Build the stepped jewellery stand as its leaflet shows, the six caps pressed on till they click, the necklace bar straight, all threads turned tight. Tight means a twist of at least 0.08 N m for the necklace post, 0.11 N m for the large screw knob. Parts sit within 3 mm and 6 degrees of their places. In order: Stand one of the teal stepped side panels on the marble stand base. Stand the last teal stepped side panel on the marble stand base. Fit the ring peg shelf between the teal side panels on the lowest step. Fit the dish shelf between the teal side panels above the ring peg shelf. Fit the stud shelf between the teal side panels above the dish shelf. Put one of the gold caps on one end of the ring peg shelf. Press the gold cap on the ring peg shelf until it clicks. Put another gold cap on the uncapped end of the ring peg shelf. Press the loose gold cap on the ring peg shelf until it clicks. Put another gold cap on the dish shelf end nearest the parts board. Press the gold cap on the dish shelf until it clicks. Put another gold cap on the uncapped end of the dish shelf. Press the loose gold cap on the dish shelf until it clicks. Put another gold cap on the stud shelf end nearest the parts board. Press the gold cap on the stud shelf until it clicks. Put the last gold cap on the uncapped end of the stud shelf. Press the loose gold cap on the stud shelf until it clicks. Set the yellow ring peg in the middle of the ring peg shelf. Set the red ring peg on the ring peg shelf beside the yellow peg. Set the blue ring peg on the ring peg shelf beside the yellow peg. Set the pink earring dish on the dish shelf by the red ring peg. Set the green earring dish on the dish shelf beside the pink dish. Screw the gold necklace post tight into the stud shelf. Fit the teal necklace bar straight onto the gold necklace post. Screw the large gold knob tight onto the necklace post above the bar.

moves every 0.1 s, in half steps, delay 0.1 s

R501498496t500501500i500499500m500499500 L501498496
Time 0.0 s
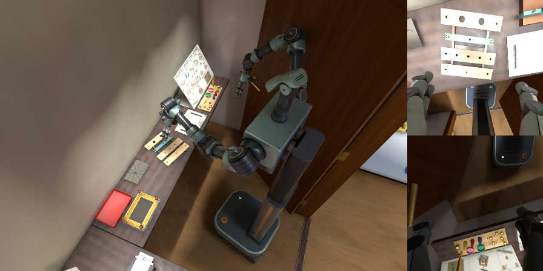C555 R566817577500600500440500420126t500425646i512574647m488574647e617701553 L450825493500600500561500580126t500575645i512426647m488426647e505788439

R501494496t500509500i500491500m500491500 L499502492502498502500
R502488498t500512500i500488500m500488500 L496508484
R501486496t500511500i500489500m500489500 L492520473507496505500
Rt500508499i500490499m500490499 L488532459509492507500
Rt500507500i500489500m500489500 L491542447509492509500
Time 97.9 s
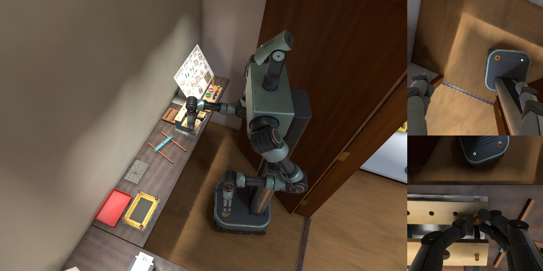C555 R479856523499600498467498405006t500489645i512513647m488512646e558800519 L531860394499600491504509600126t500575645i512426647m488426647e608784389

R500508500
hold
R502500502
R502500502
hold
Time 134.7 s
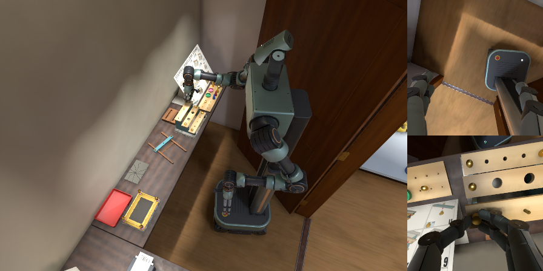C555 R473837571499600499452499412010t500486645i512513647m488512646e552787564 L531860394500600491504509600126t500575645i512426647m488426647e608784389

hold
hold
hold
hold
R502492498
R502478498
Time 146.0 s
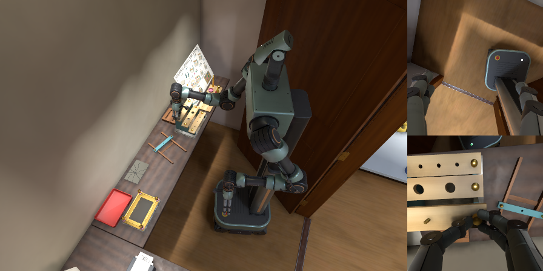C555 R456837533499600499460499408005t500489645i512511646m488511646e534793528 L531860394500600491504509600126t500575645i512426647m488426647e608784389

Rt500499500i500501500m500501500
Rt500498500i500502500m500502500
Rt500497500i500503500m500504500
Rt500496500i500504500m500505500
Rt500493500i500507500m500508500
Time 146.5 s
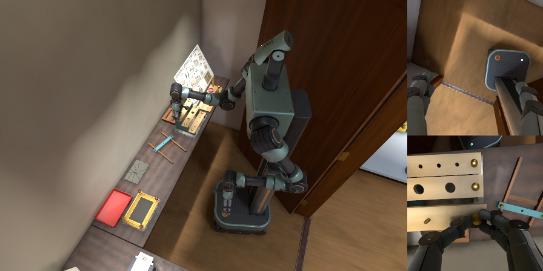C555 R456837533499600499460499408010t500486646i512513647m488513646e534793528 L531860394500600491504509600126t500575645i512426647m488426647e608784389

Rm500505500
hold
Rm500501500
R502496500t500499500
R502484500
R499474496502502500500
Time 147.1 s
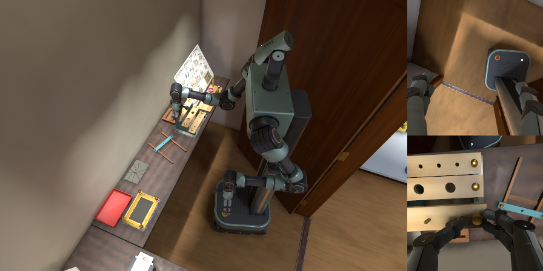C555 R456837533499600499460499408023t500479646i512520647m488520647e534793528 L531860394500600491504509600126t500575645i512426647m488426647e608784389

R496476486
R493486475502500498500
R490496471
R491500477
R496500486
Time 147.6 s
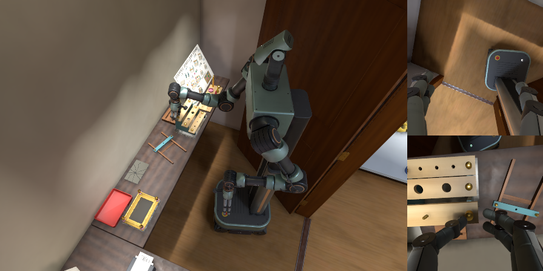C555 R454833529500600500459500409024t500479646i512520647m488520647e531792524 L531860394500600491504509600126t500575645i512426647m488426647e608784389

hold
hold
hold
hold
hold
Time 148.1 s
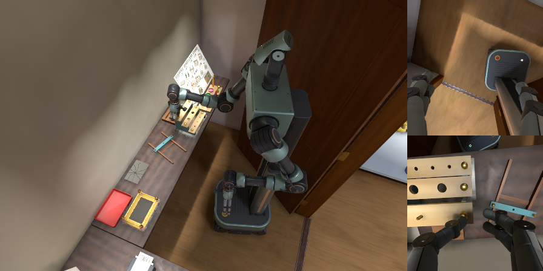C555 R453834527500600500459500409024t500479646i512520647m488520647e531792522 L531860394500600491504509600126t500575645i512426647m488426647e608784389

R502504500
R502510502
R502512502
R504516501
R504520501
R502524502t500497501
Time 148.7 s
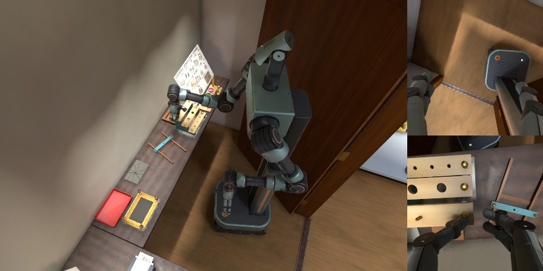C555 R453835527500600501459501409022t500481644i512520647m488520647e531792522 L531860394499600491504509600126t500575645i512426647m488426647e608784389

hold
Rt500493504
Rt500492504
Rt500491505
R504520499t500490505
R504510499t500489505
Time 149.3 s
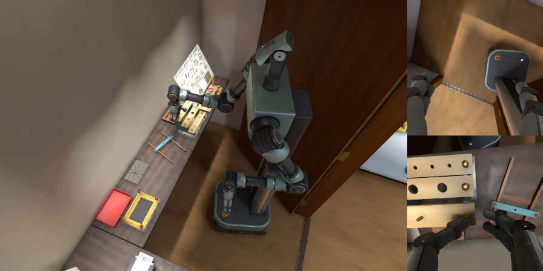C555 R453835527500600501459501409019t500484643i512520647m488520647e531792522 L531860394499600491504509600126t500575645i512426647m488426647e608784389

R502498502t500489505
R505484505
R510474511498498500500
R522470527498492502500t500503499
R539478547498484500500t500506497
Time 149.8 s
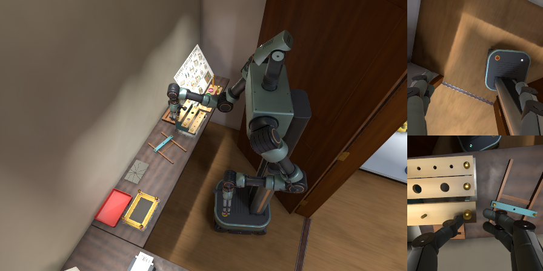C555 R454832528501600500460501408031t500472649i512520647m488520647e531792523 L530860394500600491504509600126t500575645i512426647m488426647e608784389

R552494568500480500500t500506497
R560508583500476500500
R563516590500474500500
R563518590500472500500
R565520590500472500500
